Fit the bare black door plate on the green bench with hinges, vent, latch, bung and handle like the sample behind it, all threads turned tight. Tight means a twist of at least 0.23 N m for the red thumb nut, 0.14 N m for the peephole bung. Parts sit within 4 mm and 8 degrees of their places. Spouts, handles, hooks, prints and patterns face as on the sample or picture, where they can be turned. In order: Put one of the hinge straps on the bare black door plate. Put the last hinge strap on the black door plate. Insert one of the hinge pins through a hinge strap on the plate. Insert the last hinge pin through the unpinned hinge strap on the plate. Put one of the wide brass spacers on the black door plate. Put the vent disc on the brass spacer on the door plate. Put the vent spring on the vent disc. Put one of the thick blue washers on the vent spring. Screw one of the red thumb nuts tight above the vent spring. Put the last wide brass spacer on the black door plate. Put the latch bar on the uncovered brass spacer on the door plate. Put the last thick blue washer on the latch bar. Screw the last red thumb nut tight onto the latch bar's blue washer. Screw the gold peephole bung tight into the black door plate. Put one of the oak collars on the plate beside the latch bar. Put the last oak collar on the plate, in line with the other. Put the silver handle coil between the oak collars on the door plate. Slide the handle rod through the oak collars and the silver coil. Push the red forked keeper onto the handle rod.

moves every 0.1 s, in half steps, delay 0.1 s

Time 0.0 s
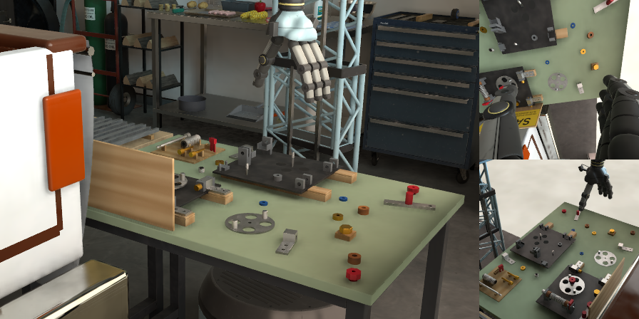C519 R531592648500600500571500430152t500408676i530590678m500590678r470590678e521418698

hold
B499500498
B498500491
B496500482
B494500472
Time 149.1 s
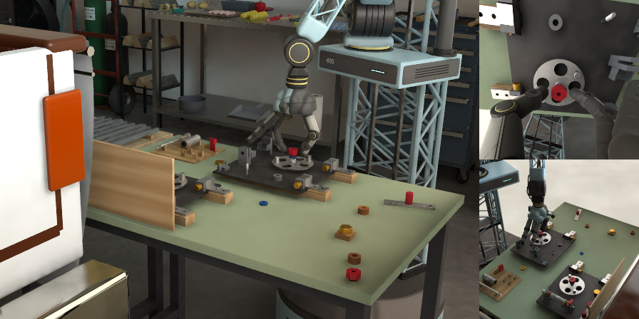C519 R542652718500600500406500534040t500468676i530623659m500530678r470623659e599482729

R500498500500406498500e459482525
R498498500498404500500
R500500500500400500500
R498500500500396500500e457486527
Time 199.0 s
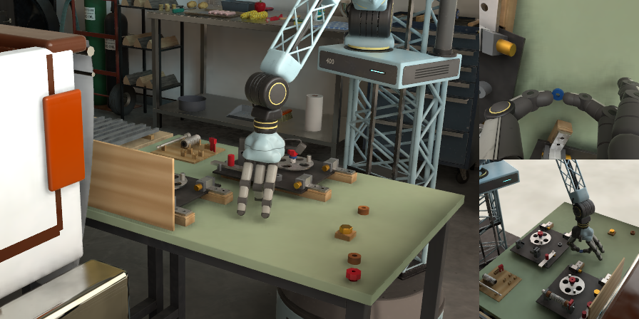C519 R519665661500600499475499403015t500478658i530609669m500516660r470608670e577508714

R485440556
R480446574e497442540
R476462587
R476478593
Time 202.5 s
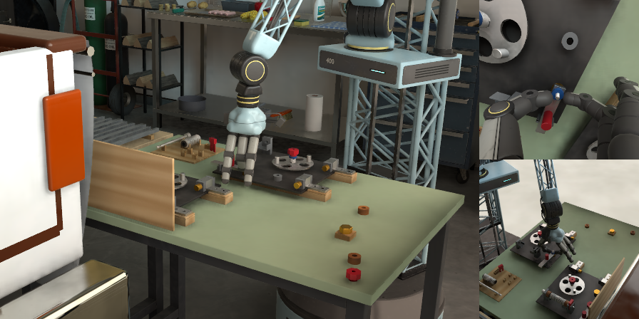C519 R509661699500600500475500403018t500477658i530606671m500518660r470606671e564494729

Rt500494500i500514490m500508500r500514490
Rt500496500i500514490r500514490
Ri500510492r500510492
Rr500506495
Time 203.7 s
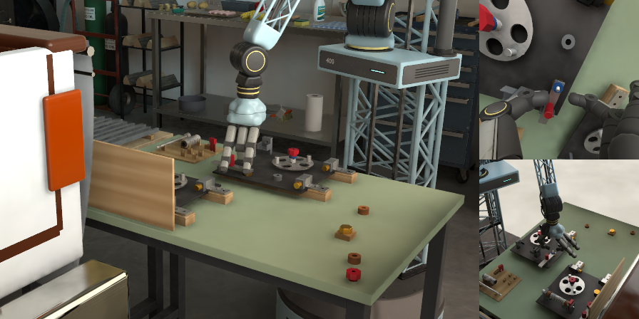C519 R508652699500600500475500403031t500471657i530624657m500526660r470622659e568487733

R500454500
R500468502
hold
hold
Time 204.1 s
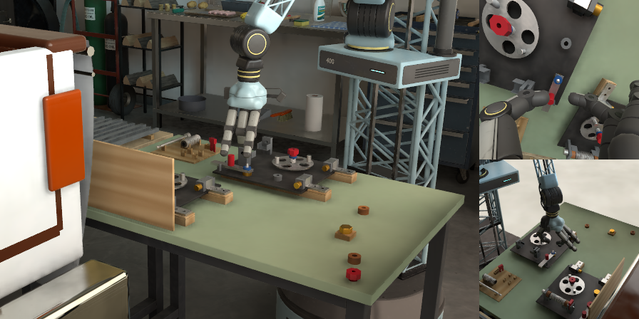C519 R508643699500600500475500403031t500471657i530624657m500526660r470622660e571483736

hold
hold
hold
B504500500
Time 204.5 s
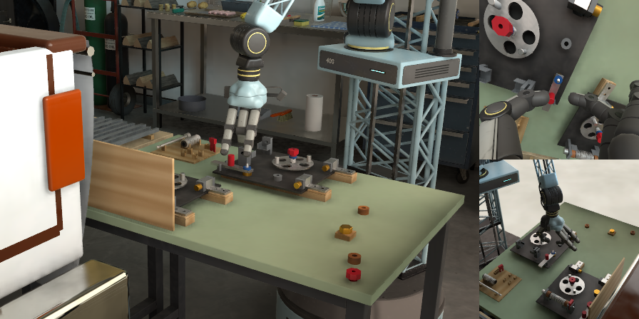C519 R509643699500600500475500403031t500471657i530624657m500526660r470622660e571483736

B515500500
R498500498 B530500500
B543500500
B552500500
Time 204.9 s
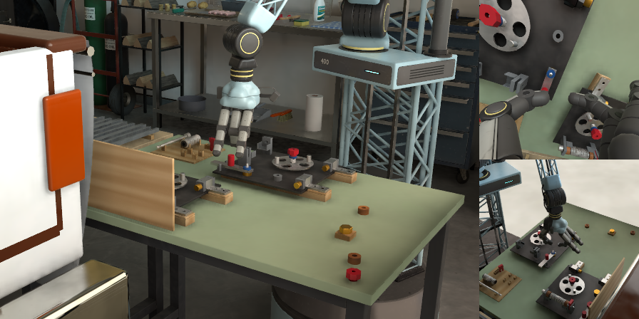C519 R499643691500600500475500403031t500471657i530624657m500526660r470622660e562483729

B556500500
B554500500
B547500500
B535500500
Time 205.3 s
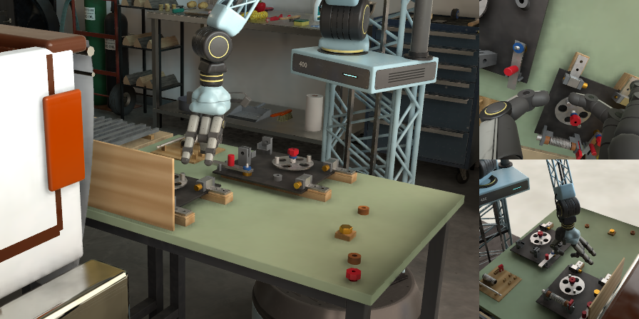C519 R481644677500600500475500403031t500471657i530624657m500526660r470622660e543483715

B520500500
hold
hold
hold
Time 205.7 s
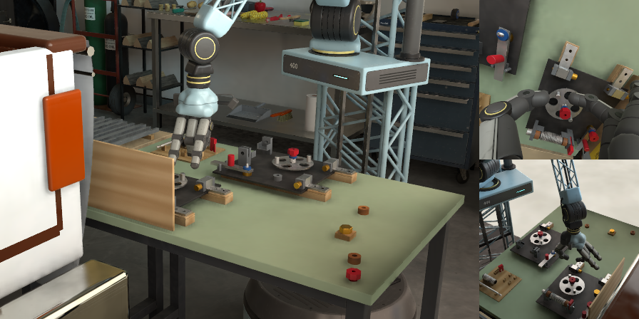C519 R477643674500600500475500403031t500471657i530624657m500526660r470622660e539483712

hold
Rt500500501
Rt500494507m500507506
Rt500478517m500525517
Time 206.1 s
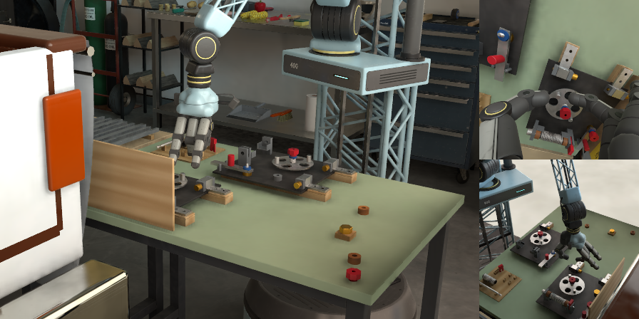C519 R477643674500600500475500403034t500470659i530624657m500527661r470622660e539483712

Rt500458520m500548519
Rt500448513m500553511r500503497
Rt500457503m500535502
Rm500520498
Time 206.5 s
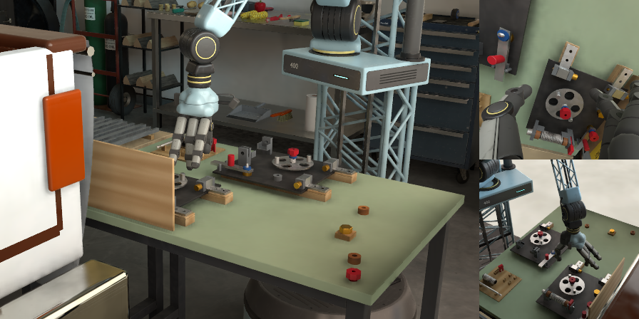C519 R477643674500600500475500403139t500420679i530624657m500582680r470621660e540483712

Rt500487497
Rm500505499r500503497
Rt500499499m500499500r500504497
R506496490500492500500t500505500m500494500
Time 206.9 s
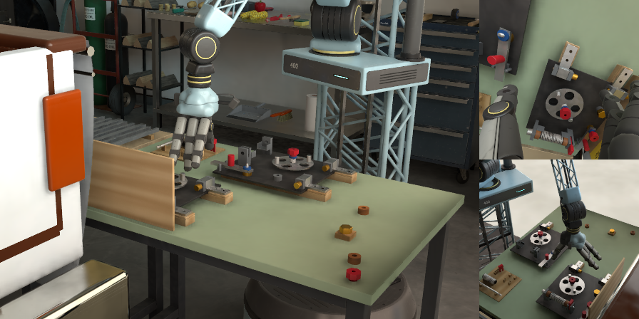C519 R477643674500600500476500403152t500409676i530624657m500589678r470622659e540483712

R514494480500484500500t500508500m500491500
R525492469500476500500t500510499m500490499
R531492459500468500500t500510499m500490499
R533492453500464500500t500509499m500490499
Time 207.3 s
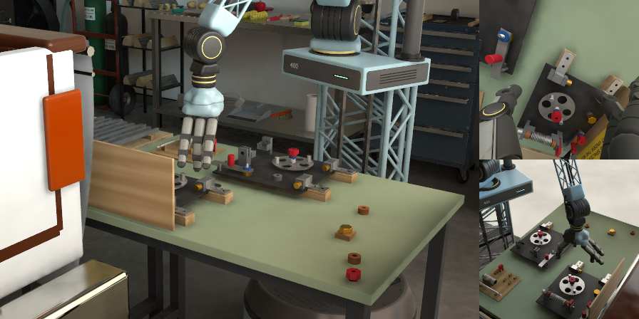C519 R482642668500600500493500400135t500419676i530624657m500577678r470625657e542482711

R535494451500464500500t500507500m500490500
R535496453500464500500t500507500m500490500
R535498451500464500500t500507500m500489501
R535498451500464500500t500507499m500488500e514506488
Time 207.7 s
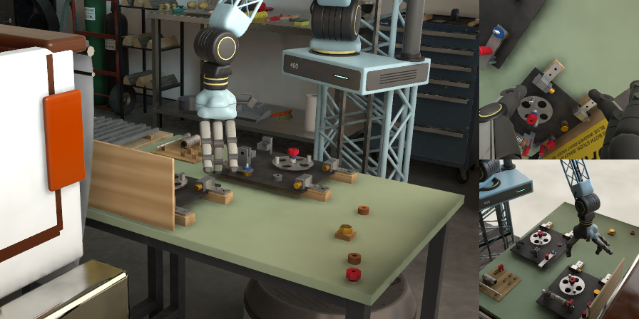C519 R490641657500600500520500402114t500428676i530624657m500565678r470625657e544483710

R537498453500464500500t500508499m500488500e514506488
R535498453498464500500t500508500m500488500e510506490
R535500453498464498500t500508500m500489500
R535500451500464500500t500509500m500489500
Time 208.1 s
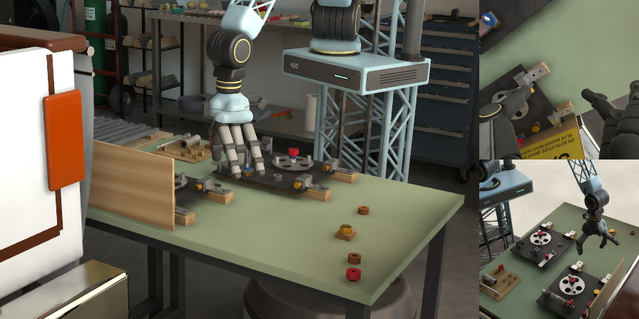C519 R498641646500600500547500412092t500436676i530624657m500551678r470625657e547485707

R535500453500464500500t500509500m500488500
R537498451500464500500t500510500m500488500
R535500453500464500500t500510500m500488500
R535500451498464500500t500509500m500489500
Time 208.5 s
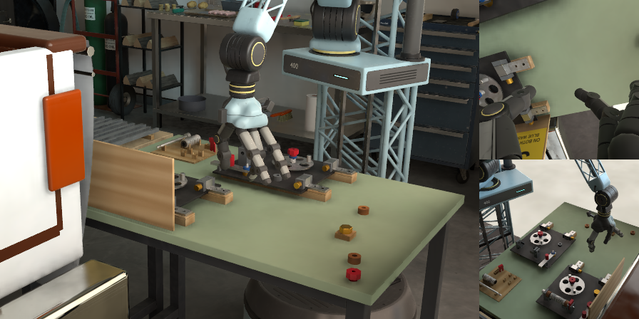C519 R506641636500600501569500428067t500446676i530624657m500537678r470625657e548487704

R535502453498464500500t500510500m500495500
R535502453500464500500t500511500m500496500e508516482
R537502451500464498500t500512500e508518482
R537502451500464500500t500512500
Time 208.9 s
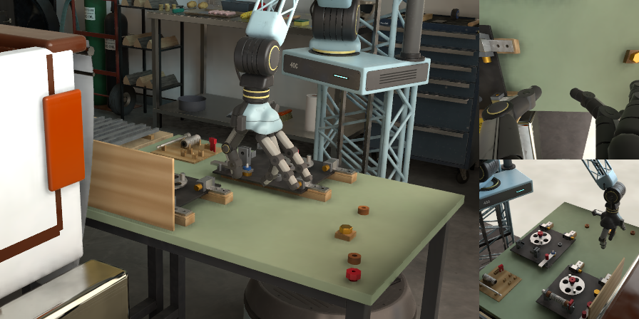C519 R514641625500600501587500450049t500458676i530624657m500530678r470625657e550491701

R535502455500464500500t500501500m500498500
R535502453498464500500t500502499i500496504m500494498r500496504
R535504451498464500500t500502500i500501500m500501500r500500499
R535506453500462500500t500505500m500502500r500501499
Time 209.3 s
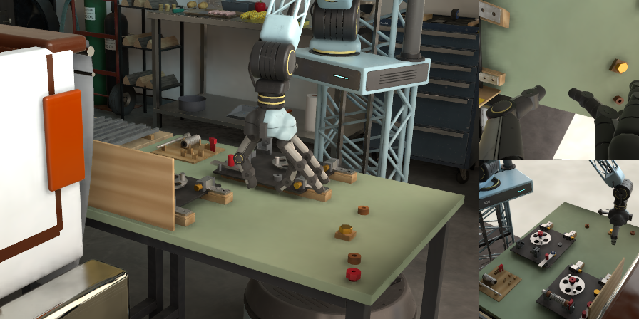C519 R522642615500600500597500476041t500462676i530623658m500527677r470623659e550495697

R537504453500464498500m500503501r500502498
R535504453498464498500t500501500m500500501
R535504453498464500500t500502499i500499500m500495499r500497503e508526480
R535504451498464500500t500501500i500501499m500501500r500500501e513528478
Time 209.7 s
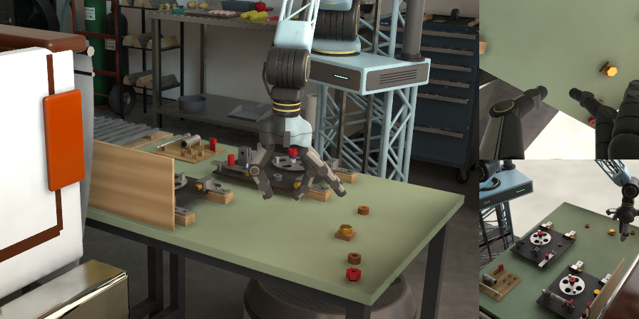C519 R530643604500600500600500504039t500466676i530623659m500528678r470624657e551501693

R537506451500464500500t500502500i500503497m500501500e509530478
R535508453500464500500r500501499
R535508455500464500500
R535508453498464500500
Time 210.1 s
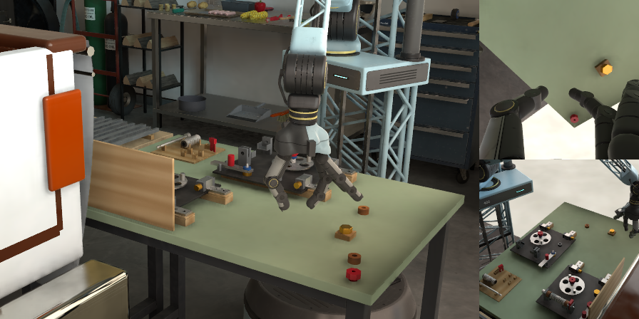C519 R538644594500600501595499531038t500467676i530622660m500529678r470623659e552508688

R535508453498464500500i500504496r500502498
R535510453498464500500
R537510453498464500500
R535512453500464500500i500503497r500503497
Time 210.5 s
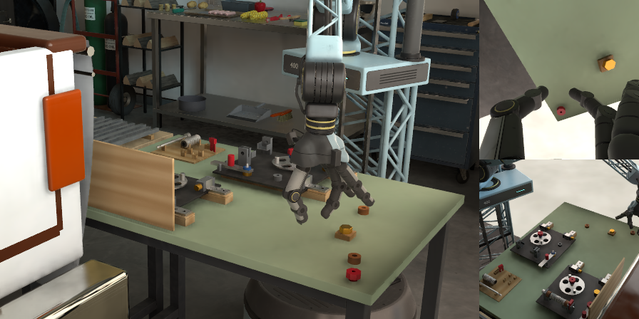C519 R546646583500600500583500556038t500468676i530622660m500529678r470622659e553517683

R535514455500464500500
R533516455498464500500i500503497
R535516455498464498500
R533518455498464500500
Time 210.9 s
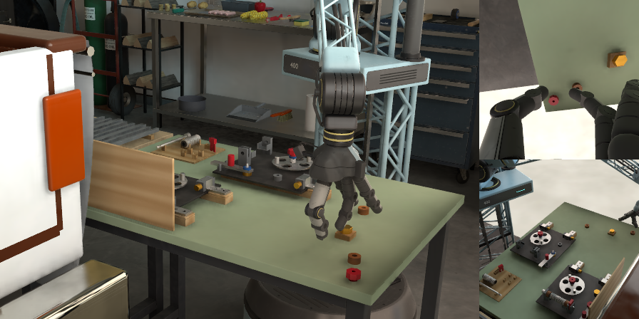C519 R553650573501600501564499577038t500468676i530621660m500529678r470622659e555529677

R533524457498464500500
R531526459500464500500i500503497
R529528463500466500500
R521528470498472500500
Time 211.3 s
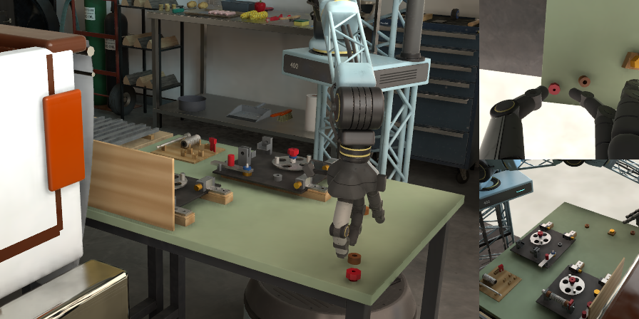C519 R560655564500600501540499591038t500468676i530620661m500529678r470622659e560545672

R516522480498478500500i500503497
R508512490498488500500
Ri500503497
Ri500503497
